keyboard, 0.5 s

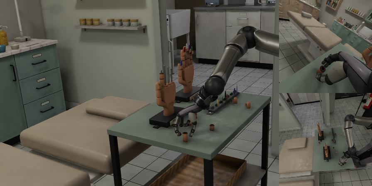R 121 578 1232, -12 94 -33, -93 1 37, 30, tips 13 18 104, 20 60 105, 5 61 105, -8 34 56. Base. Camera 1468, -3 31 95, 100 8 0

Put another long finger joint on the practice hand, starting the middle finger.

> f2 x13 thumb 0 9 0 index 0 -8 0 middle 0 -7 0
